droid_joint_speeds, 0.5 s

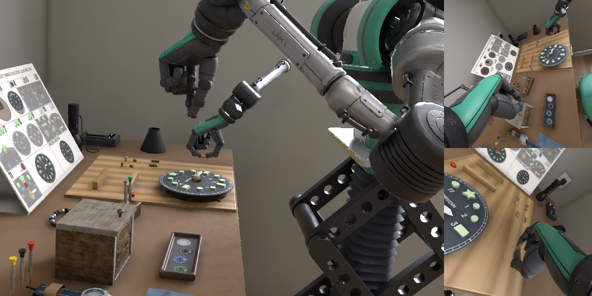R joints 4 84 -38 131 18 -53 78, 368 -303 821, -1 -2 -100, 99 -13 -1, 2, tips 18 34 106, 18 58 108, 7 44 68, -10 41 61, -21 40 55. L joints 26 58 -2 124 87 -89 -16, 402 234 1062, -1 0 -100, -57 82 0, 0, tips 14 -41 123, 18 -52 126, 6 -44 68, -10 -42 60, -21 -40 54. Torso joints 292. Base. Camera 386 1011 1206, -5 -97 -26, -99 3 10

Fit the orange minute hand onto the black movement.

[0.46, -0.22, -0.10, -0.16, 1.43, 0.32, -2.56, 1.00, 0.000, 0.003, -0.001, 0.002, -0.003, 0.000, 0.000, 0.002, -0.008, 0.000, 0.002, -0.005, 0.000, 0.003, -0.004, 0.00, 0.00, 0.00, 0.00, 0.00, 0.00, 0.00, 1.00, 0.000, 0.000, 0.000, 0.000, 0.000, 0.000, 0.000, 0.000, 0.000, 0.000, 0.000, 0.000, 0.000, 0.000, 0.000, 0.000, 0.000, 0.000, 0.000]
